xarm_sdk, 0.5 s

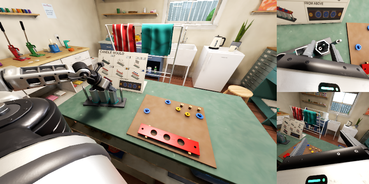R 394 -161 457, 74 66 -7, 63 -66 40, 110. L 351 495 124, 61 7 -79, 12 -99 0, 50. Base. Head 41 38. Camera 105 57 460, 60 52 -61, 66 -75 0
right.set_servo_cartesian([394.0, -160.9, 457.3, 99.9, -65.8, 122.8])
right.set_gripper_position(850)
left.set_servo_cartesian([351.3, 494.7, 124.3, 179.8, -37.9, 6.8])
left.set_gripper_position(389)
base.move(0.0, 0.0, 0.0)
head.move(41.2, 37.6)

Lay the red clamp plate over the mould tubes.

right.set_servo_cartesian([393.8, -161.2, 457.4, 99.8, -65.8, 122.8])
left.set_servo_cartesian([353.7, 436.1, 190.4, 179.9, -38.0, -1.0])
left.set_gripper_position(667)
head.move(41.1, 37.6)
